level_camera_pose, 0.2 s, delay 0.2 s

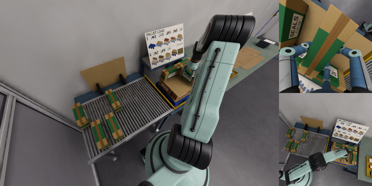R 423 581 609, 16 98 11, -83 20 -52, 53, tips 0 -48 146, 21 19 144, -20 18 143. Base. Head -31 55. Camera 748, 0 82 57, 100 0 0
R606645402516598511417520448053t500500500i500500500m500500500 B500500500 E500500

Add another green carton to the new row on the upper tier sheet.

R620647411522597514418526449038t500528493i492481494m507481494
